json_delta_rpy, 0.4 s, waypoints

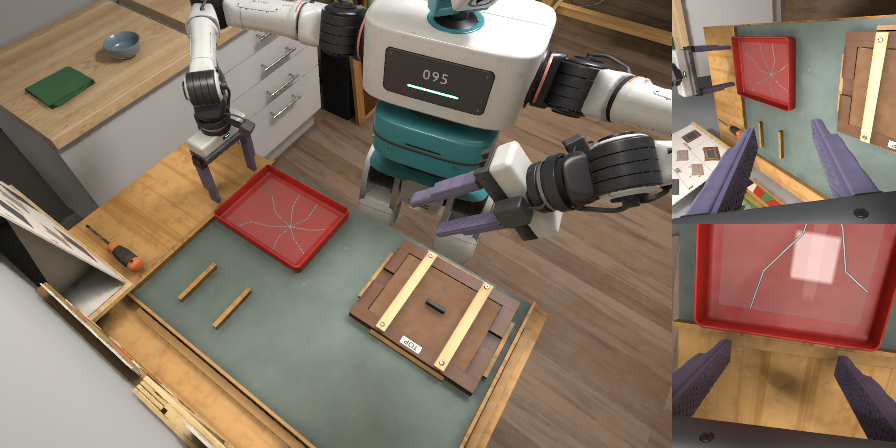R 343 -384 47, 0 0 -100, 98 -17 0, 110. L 421 94 273, 0 -71 -71, 0 71 -71, 58. Base. Camera 840 149 798, -52 -28 -81, -44 90 -2

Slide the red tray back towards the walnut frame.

{"right": {"position": {"x": 5.6, "y": 23.5, "z": -6.1}, "rotation": {"roll": 0.1, "pitch": -0.2, "yaw": 0.3}}, "left": {"position": {"x": 0.0, "y": -0.1, "z": 0.0}, "rotation": {"roll": 0.0, "pitch": -0.2, "yaw": 0.2}}, "base": {"forward": 0.0, "left": -0.1, "turn_left": 0.0}}
